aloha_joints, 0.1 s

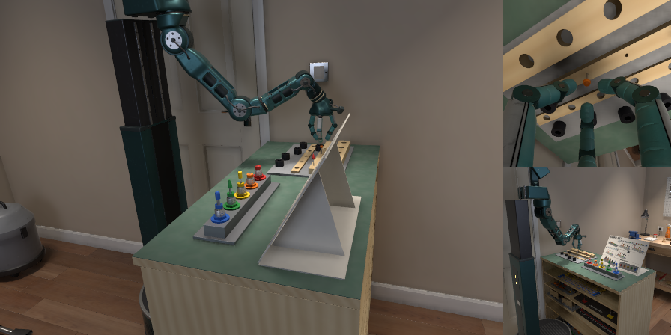R joints -22 33 85 9 -79 168, 568 212 960, 0 0 -100, -81 -58 0, 32, tips 0 -24 152, 21 12 152, -21 12 152. Torso joints 730. Base. Camera 905 -1141 1332, -41 85 -33, 91 42 -7
[-0.377, 0.580, 1.482, 0.160, -1.382, 2.927, 0.21, 0.000, -0.024, 0.152, 0.021, 0.012, 0.152, -0.021, 0.012, 0.152, 0.730, 0.000, 0.000, 0.000]

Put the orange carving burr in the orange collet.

[-0.377, 0.575, 1.464, 0.161, -1.358, 2.923, 0.17, 0.000, -0.019, 0.152, 0.018, 0.010, 0.152, -0.017, 0.010, 0.152, 0.730, 0.000, 0.000, 0.000]
